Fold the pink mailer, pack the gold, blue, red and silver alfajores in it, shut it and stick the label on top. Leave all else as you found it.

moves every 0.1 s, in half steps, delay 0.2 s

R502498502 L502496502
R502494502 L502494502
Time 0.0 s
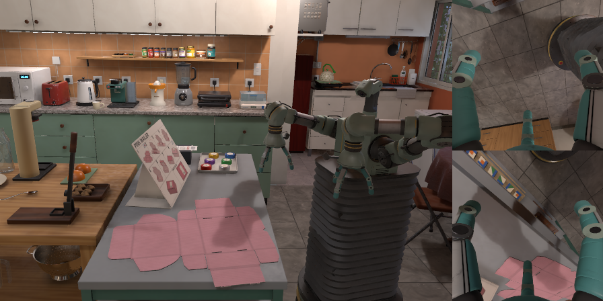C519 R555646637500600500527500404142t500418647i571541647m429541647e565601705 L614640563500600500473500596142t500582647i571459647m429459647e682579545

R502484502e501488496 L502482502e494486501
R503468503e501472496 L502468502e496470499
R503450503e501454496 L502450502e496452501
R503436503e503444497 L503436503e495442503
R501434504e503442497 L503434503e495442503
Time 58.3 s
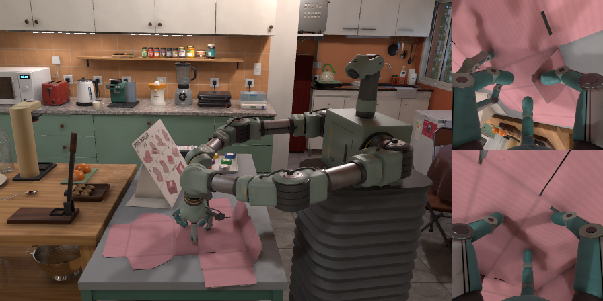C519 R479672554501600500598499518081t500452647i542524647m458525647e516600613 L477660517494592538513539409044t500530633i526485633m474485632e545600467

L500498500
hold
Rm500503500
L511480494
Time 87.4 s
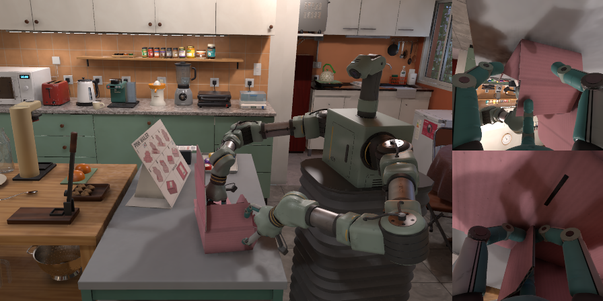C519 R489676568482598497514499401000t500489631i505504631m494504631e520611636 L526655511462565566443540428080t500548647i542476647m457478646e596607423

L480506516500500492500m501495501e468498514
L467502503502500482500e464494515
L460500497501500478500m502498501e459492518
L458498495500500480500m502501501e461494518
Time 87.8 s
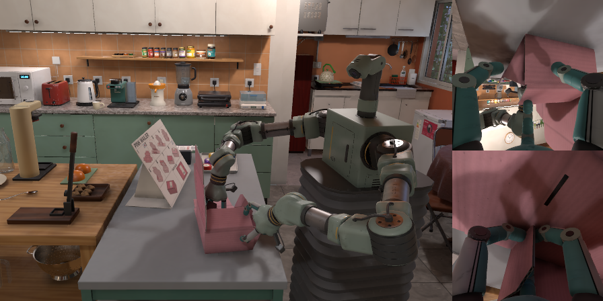C519 R489676568482598497514499401000t500489631i505504631m494504631e520611636 L524657518461564567442539429082t500548647i542476647m457474646e591608425

L462498496501500484500i499501500m503503501e468496516
L466498495501500486500e473494513
L474498496m503505501
Lm503505500
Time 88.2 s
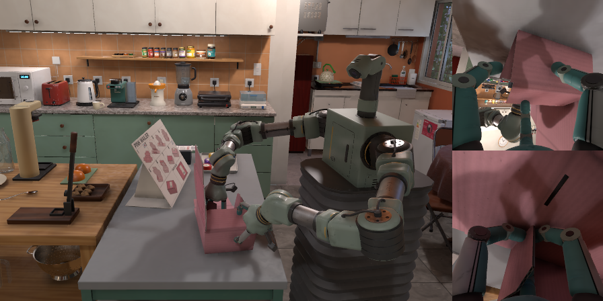C519 R489676568482598497514499401000t500489631i505504631m494504631e520611636 L519657517469567568447547429084t500548647i543475647m458470647e586607428

Lm502506500
Li497502500m502506500
Li496502500m501507500
Li496502499m501507499
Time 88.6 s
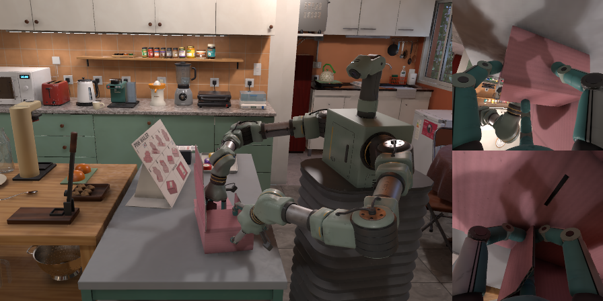C519 R489676568482598497514499401000t500489631i505504631m494504631e520611636 L516656517471567568448549430083t500548647i544475647m459472647e583607429

L499504504492496498500t500492495i499500500m506507496
L505506513480494496500t500488491i500499500m510507492
L508506520470490496500t500488490i501499500m511506491
L507506522462490494500t500495494m508504494
L504512517459490489500t500497498i499500500m505501499
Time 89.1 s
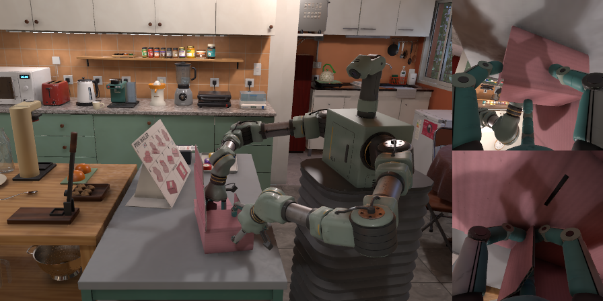C519 R489676568482598497514499401000t500489631i505504631m494504631e520611636 L516657517470569566449547428075t500541643i543475647m460478644e582606429

L503518513456490484500t500497502i489506499m510504500
L502526509455488482500t500488499i475514494m520510495
L504530509453488480500t500493500i483510497m514506497
L505534507453490480500t500497500i498503500m506503499e419458570
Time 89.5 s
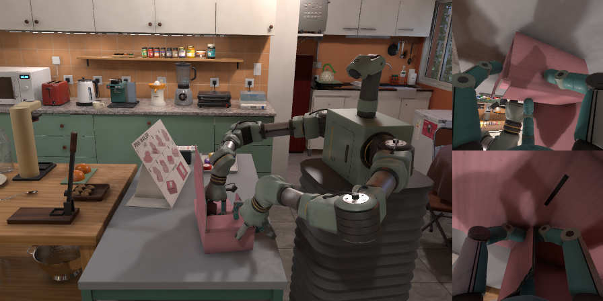C519 R489676568482598497514500401000t500489631i505504631m494504631e520611636 L517659520471583548455533417065t500534637i542476647m466482639e573600434

L505536505452490484500t500500501i509499502m498499502e422456575
L503536503455492488500i509499502m496498503
Rm520487480 L506532499459492493500t500499498i499500500m498500499
L507524495462504496500t500498497m501502497
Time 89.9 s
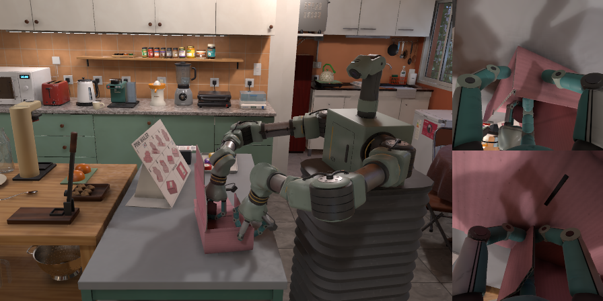C519 R489676568482598497514500401000t500489631i505504631m494504631e520611636 L518663520477594527462517409048t500531638i531481645m475486637e561593444

L508518490464526496500i495501499m502503497
L509514486467546501500t500501499m504501498
L508512483472558506500
L506510483477558511500
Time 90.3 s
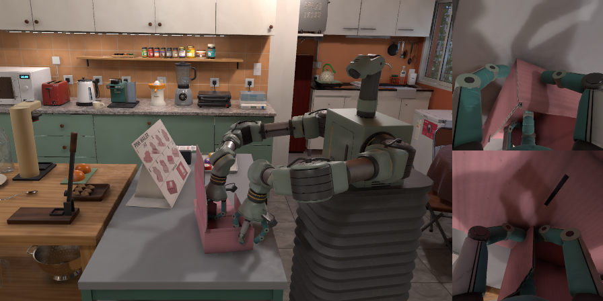C519 R489676568482598497514499401000t500489631i505504631m494504631e520611636 L520668519481598502462494408051t500530636i533481646m471485637e552588455

L501508486481554514500m504500498
L494506489485542511500t500499499m504501498
L489504494492526507500i499501500m504501498
L487502495m504501498
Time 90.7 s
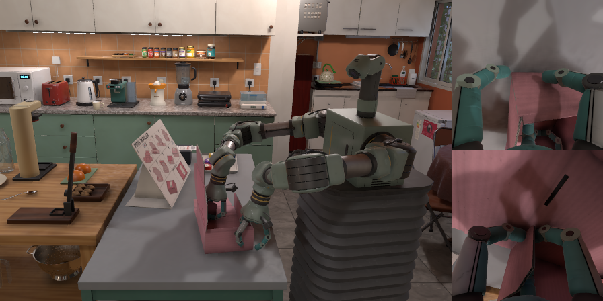C519 R489676568482598497514499401000t500489631i505504631m494504631e520611636 L520670516475597495435479427052t500532636i533481645m471485636e551585457

Lt500498499i498502500m504501498
Lt500498499i497502500m504503498
L496500499t500498498i496502499m505504497
Lt500498498i495502499m506504497
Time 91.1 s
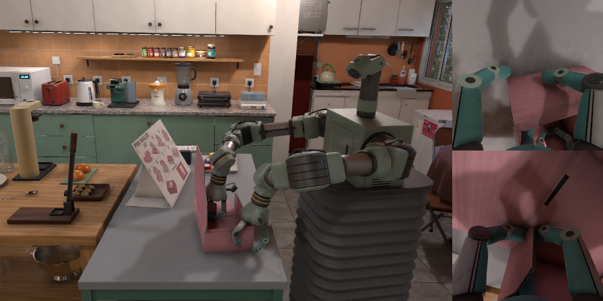C519 R489676568482598497514499401000t500489631i505504631m494504631e520611636 L519670515471596495428475436049t500530635i532482645m474484635e551584457

Lt500498499i495503499m506505497
Lt500506503i502499491m495498502
Lm493498502
R500500500500500500500 L500500500500500500500t500506502m492497502
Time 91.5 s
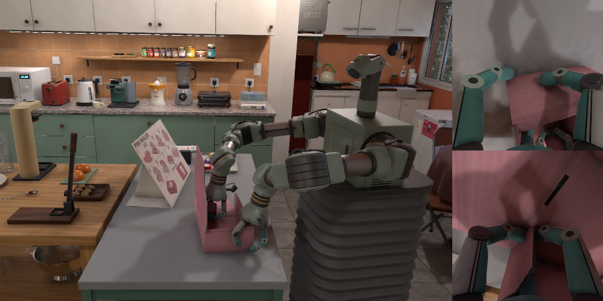C519 R489676568482598497514499401000t500489631i505505631m494504631e520611636 L519671516471596495428475436043t500528633i527484645m475485634e551584457

Lm495498501
Lm498499501
hold
L504496501m501500501
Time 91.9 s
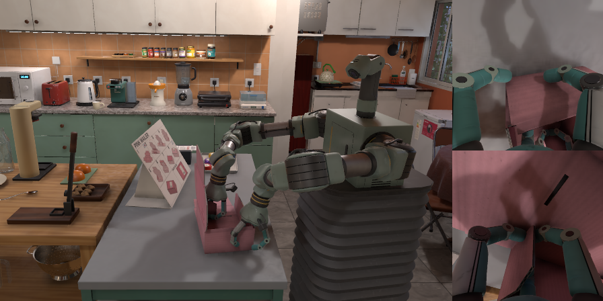C519 R489676568482598497514499401000t500489631i505505631m495504631e520611636 L518671515472596495428475436055t500534636i530483636m467482636e551584457

R502508502 Lm502501500
R503522505502500498500 L504496499m503501500
R505534505 Lm504501499
R505534505 Lm505501499
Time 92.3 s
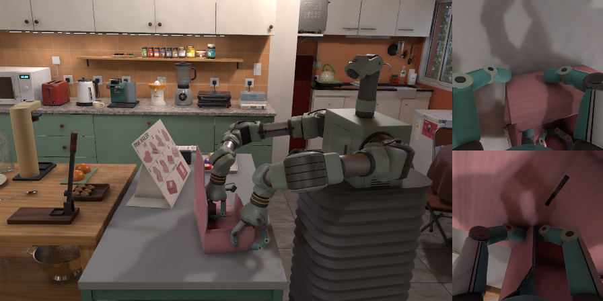C519 R488676568482598496515499401000t500490631i505505632m495505631e520611637 L518671516471596495428475436056t500534636i530483636m466481637e551584457

hold
Lm505502499
Lm505502498
Lm505502498
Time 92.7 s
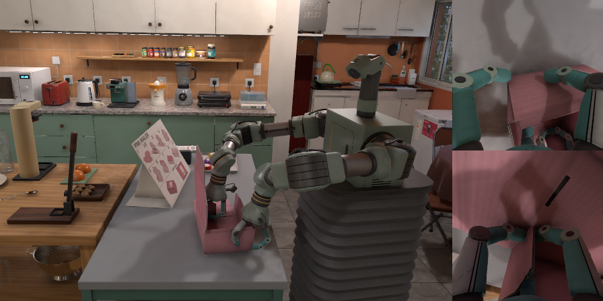C519 R488676568481598497515499401000t500490631i505505631m494505631e520611636 L519670515471596495428475436055t500535636i530483636m467482637e551584457

Rt500515491i483489484m518488484 Lt500499499i498501497m504501499
Rt500506496i492495494m508495494 L502500498t500490497i490505497m501501500
Rt500499500i500500501m501500500 L502500498500498500500t500489497i490506497
Rt500498500i502501500m499501500 L505500497i491505499
R505532507t500497500i503502501m498502501 Lt500496499i490506499m501500500
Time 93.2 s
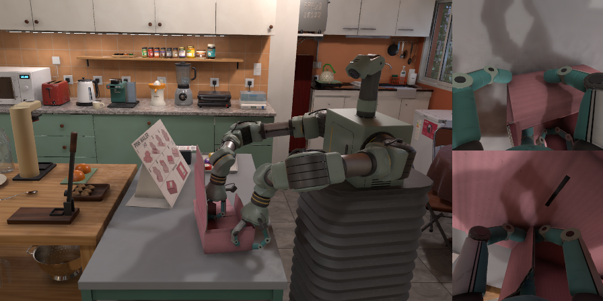C519 R488676568482598497515499401000t500490631i505505631m494505631e520611636 L519670516471596495428475436051t500532635i528484634m469482636e551584457

Rt500496501i505503502m497503502 L502500498t500498500i495503500
Rt500490503i513507503m491506503 L500502498t500496500i495503500
Rt500488504i516508504m490505504 L500502498t500495500i496502500
Rt500486505i519508506 L500504498t500497500
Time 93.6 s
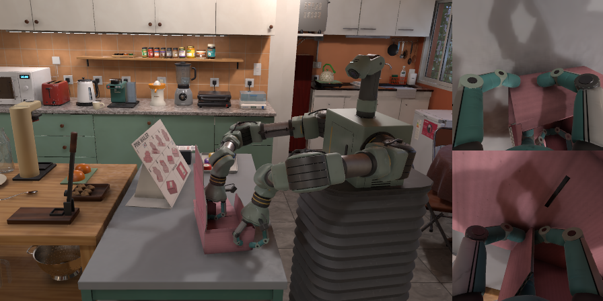C519 R489677567483598497515499401002t500488629i504504628m493505628e520611636 L519671515471596495428475435038t500523632i517490633m467482637e551584457

Rt500487506i520509508m493503504 Lt500498500
R509522506t500487508i521509510m496502503 L502504500t500499500
R512490511502496498500t500488508i521509510m496502503 Lt500498500
R515446516503490497500t500489508i521508510m496502503 Lt500498500
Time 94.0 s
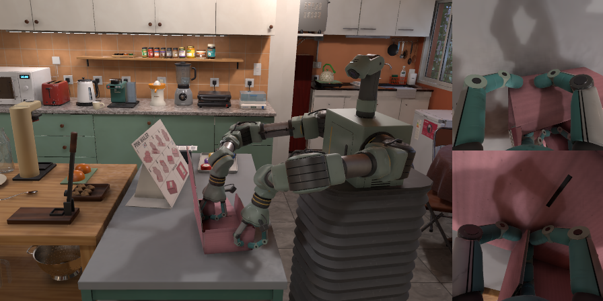C519 R488677568483598497515499401015t500481628i509507626m486508630e520611636 L519671515471596495428475435033t500519633i514492633m467482637e551584456

R515410516504484493500t500495506i515506508m498501501 Lt500498500
R509382506504478491500t500507498i497498499m503498498 Lt500501500i499500499m503501500
R511382478507460487500t500516492i481491490m512493492 Lt500498497i491504494m512506496
R514394446509436486500t500507497i498500497m501500500 Lt500491493i483509487m522512490
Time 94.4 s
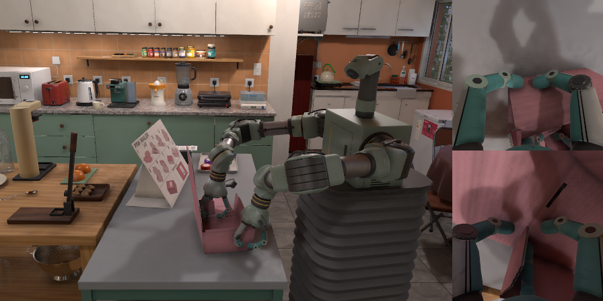C519 R490671569485599497519500402039t500470636i528515636m482510634e519607638 L519672515472596495428475435031t500517633i514493633m467482636e551585456

R519424404509426488500i497499500 Lt500488491i480510484m525514487
R521456374508428491500t500499500i498499500m499501501 Lt500492496i486505491m519510491
R526482354506434493500t500498501i500500501m497502501 Lt500495498i490501495m516509490
R527492348503438495500t500499500i498499500 Lt500497499i492499498m511507493
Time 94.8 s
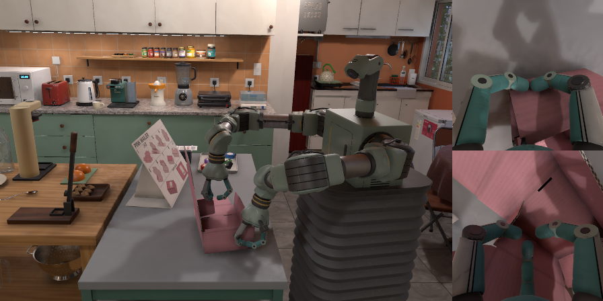C519 R492653562493600498547502412023t500481632i520511632m486508631e517593630 L519672515472596495428475435015t500512628i507500627m475486634e551585456

R527494346501440496500t500499501i500500501 Lt500494499i490501498m512507490
R527494348500440498500 Lt500495499i491500499m511507491
R529494349500440498500 Lt500496500i493499500m509506493
R528496351500442498500 Lt500498499i494500497m506504495
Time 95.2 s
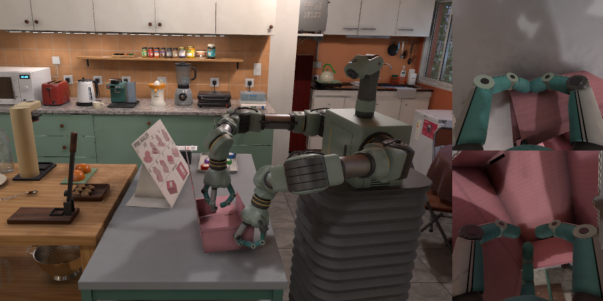C519 R496651538498600500576502436024t500480632i518510632m484510632e516589606 L519672515472596495428475435013t500511629i506500628m477487634e551585457

R522496388500456498500 Lt500499500i496499498m504502497
R514496437 Lt500501500i497498499m502501498
Lt500501501i498498500m502501499
Lt500501501i499498501m501501499
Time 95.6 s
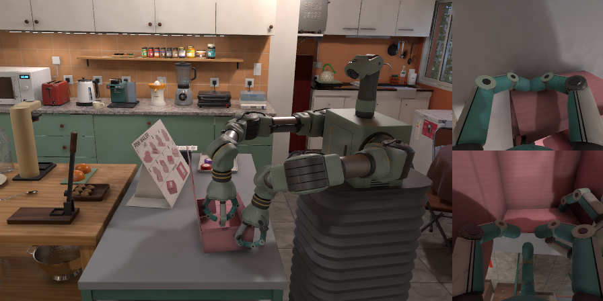C519 R500651513500600501593500464024t500480633i517510632m483510632e523588580 L519672514472596495428475435013t500511631i506500630m477487632e551585457

Li499498500m502501499
hold
hold
hold
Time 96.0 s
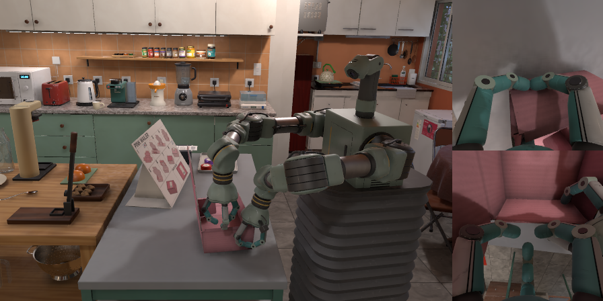C519 R500651510500600500595500467024t500480633i517510632m483510632e524588577 L519672515472596495428475435016t500512632i507499632m475486633e551585457

R505496503
L504498501
hold
hold
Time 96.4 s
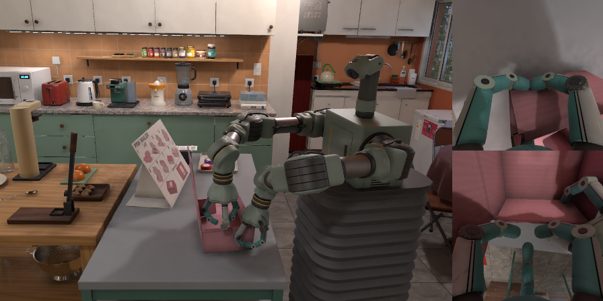C519 R501651510500600500595500467024t500480633i517510632m483510632e524588577 L519672514471596495428475435016t500512632i507499631m475486633e551585457

hold
R501510504500502500500
R499522506500504500500
R498528508
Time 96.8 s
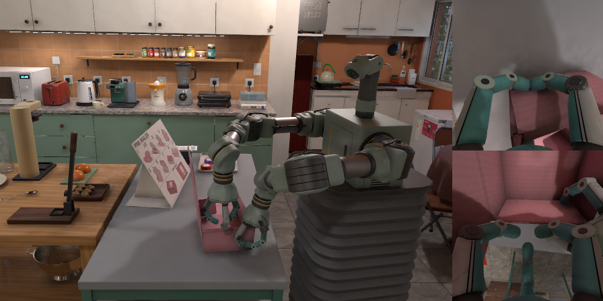C519 R501650510500600500594500467024t500480633i517510632m483510632e524587577 L519672514472596495428475435016t500512632i507499631m475486633e551585456

R499526506
R501518504
R503514505 L502496502
R503508505
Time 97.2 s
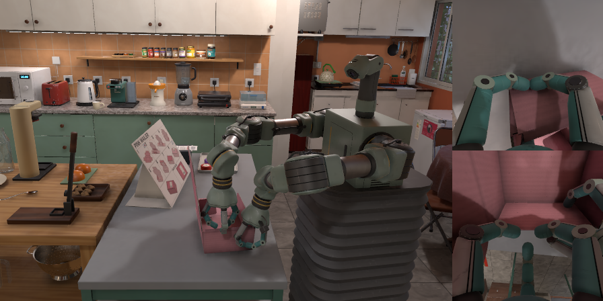C519 R500655511500600500594500466024t500480633i517510632m483510632e523590577 L519672514472596495428475435016t500512632i507499631m475486633e551585456

R503510505 Li497499499
R503518505 Lm503502499
R503528505i501500502
R503536507t500499502
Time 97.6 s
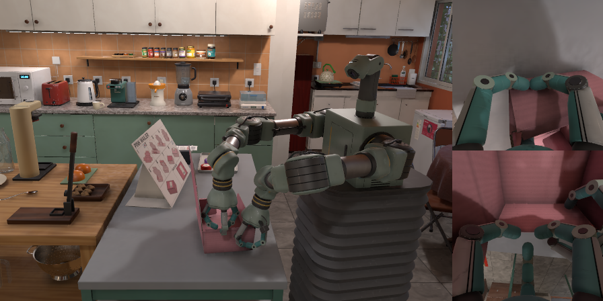C519 R500656511500600500594500466023t500481631i517510631m483510632e523591577 L520672514471596495428475435017t500512632i508498632m475486633e551585456

R503542507t500499503
Rt500498504i502500504 Lm502501499
Rt500498505i503500506
Rt500497506i504500507 Li498499500m500499500
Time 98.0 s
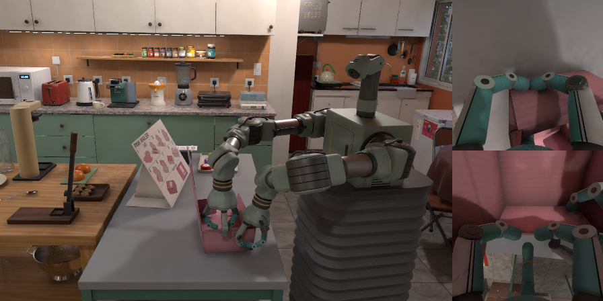C519 R500657511499600500594501466022t500482629i516510629m483510632e523592578 L520672514471596495428475435015t500512632i508498632m477487632e551585456

R503536503t500496507i504500508
Rt500495508i505499509
Lm499500500
Rt500494509i506499510
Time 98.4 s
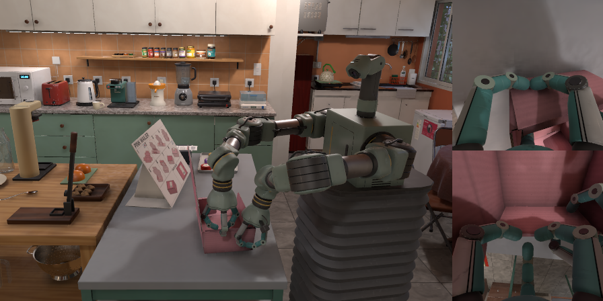C519 R500657512499600500594501465021t500483629i515511629m483510632e523592578 L520672514471596495428475435015t500512632i508499632m477486632e552585456

hold
Rt500493508i507500509 Li498498499
Rt500493508i508500509
Li499499500
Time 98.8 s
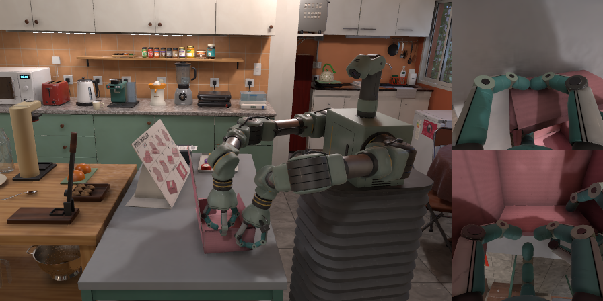C519 R500657512499600500594501465021t500482631i515510631m483510632e523592578 L520672514471596495428475435016t500512632i508499633m476486632e552585456

Rt500492509i509501510 Li500500501
Lt500502500i501499500m499499500
Rt500491509i510501510 Lt500503500i503498500m497498500
Ri511501510 Lt500504500m497498501
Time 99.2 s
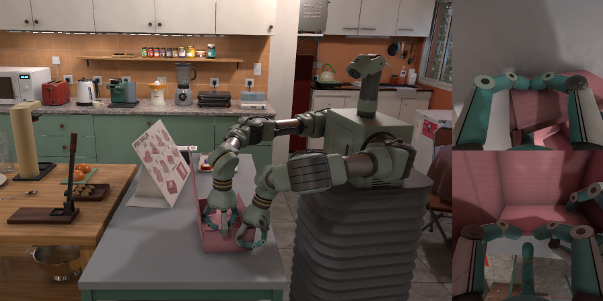C519 R500657512499600500594501465021t500482631i515509631m483510632e523592577 L520672514471596495428475435017t500512632i508499633m476486633e552585456

Rt500490509
Ri512502510 Li501498500m498499501
Li501498500
Rt500489509i513502510
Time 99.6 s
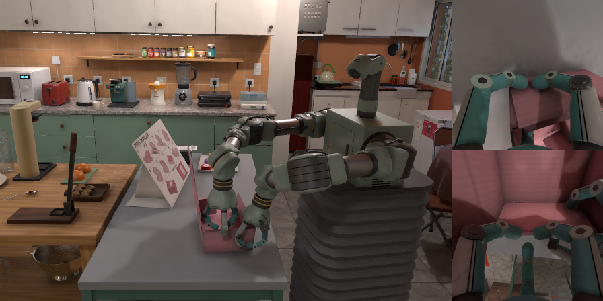C519 R500657512499600500594501465021t500482632i515509631m483510632e523592577 L520671515471596495428475435024t500516632i511497633m472484633e551585456

Ri514503510
hold
Ri515503510
Rt500488509i515504510 L500490500i500501500m501500500
Ri516504511 L502474500
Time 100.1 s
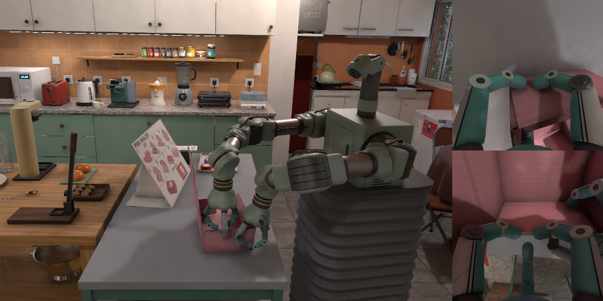C519 R500657512499600500594501465021t500481632i515509631m483510632e523592577 L520671515471596495428475435026t500517632i512496633m471484634e551585456

L506452501
Ri517505511 L512432503i499500500
L514420503
Ri518506511 L514414501m501501499e517438498
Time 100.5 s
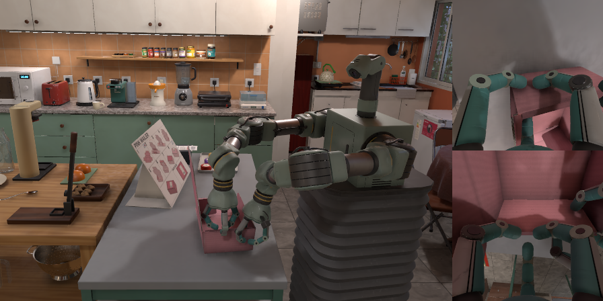C519 R500657512499600500594501465021t500481632i515508631m483510632e523592577 L521667515471596495428475435025t500517632i512497633m472483634e552583456

Rt500488509i519506511 L512430501m503502499e517442498
L506456501m505503499e510464500
Ri520507511 L502482500t500502500i506495500m506504500
Rt500487509 Lt500503500i506494500m506504500
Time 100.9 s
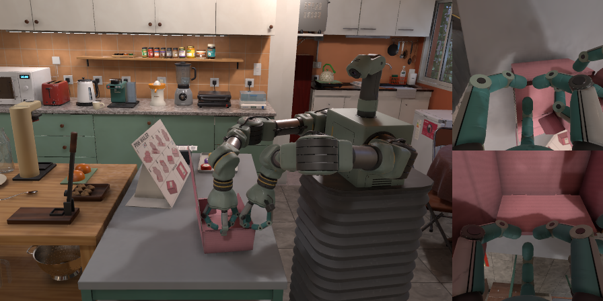C519 R500657512499600500594501465021t500481632i515508631m483510632e523592577 L523654515471596495428475435024t500517632i511496633m474485633e555573455

Ri521508511 Lm506504500
L498500500m505503500
hold
Ri522509511
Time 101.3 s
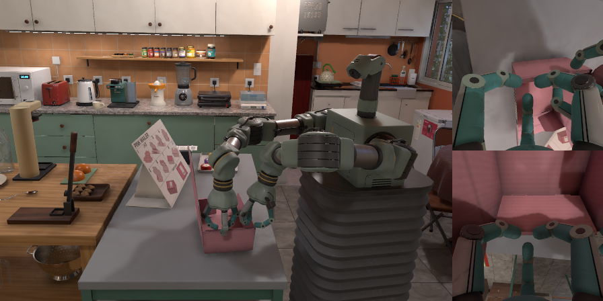C519 R500657512499600500594501465022t500481632i515508631m483510632e523592577 L523652515471596495428475435025t500520632i517491633m480489633e555571455

L496502499
L494502499
Ri523510511
hold
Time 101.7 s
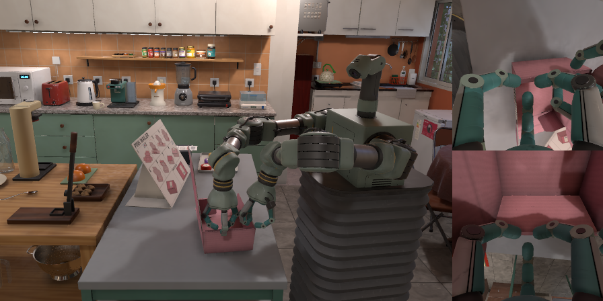C519 R500657512499600500594501465022t500481631i516508631m483510632e523592577 L523653515471596495428475435023t500520632i517491633m483490633e555571455

hold
hold
R502522500i523511511
R502506498t500486509
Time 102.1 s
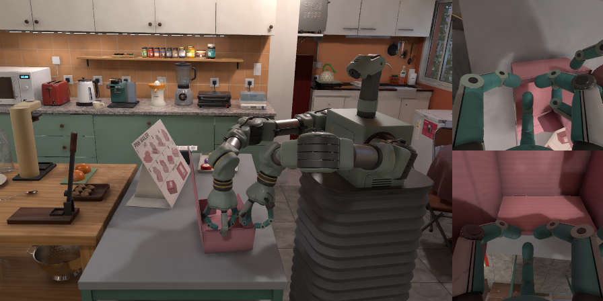C519 R500657512499600500594501465022t500481631i516509631m483510632e523592577 L523653515471596495428475435023t500520632i517491633m483490633e555571455

R502484498
R503468507
R497460551497504497500t500492504i515509507
R489456598492510498500t500497502i492498497
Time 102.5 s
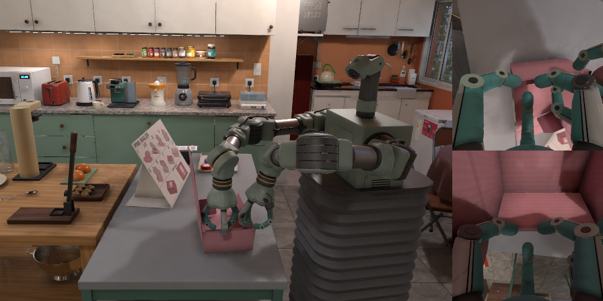C519 R500655511500600501594501465035t500473637i528513638m483510632e524591577 L522653515472596495428475435023t500520632i517491633m483490633e555571455

R485454636490516498500t500508495i482492492 L505496507
R487462646488520497500t500511493i482492491 L502496509
R502474642483532492500t500510494i489494494e477516671 L494490511498502498500
R520486635476548487500e490542680 L485484513500504492500
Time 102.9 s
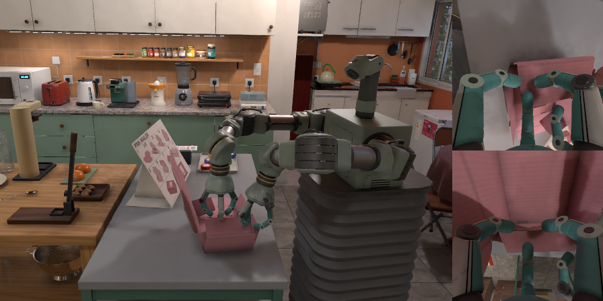C519 R498649522500600498592499461038t500470639i528515639m483510632e518587592 L522653515471596495428475435023t500520632i517491633m483490633e555571455

R535496632471558481500i498499499e505560685 L473480521503504488500
R539498633472564480500e523566687 L465482529503504484500
R541498632472564480500 L457488540504502482500
R548500627472564480500 L451496549503500478500
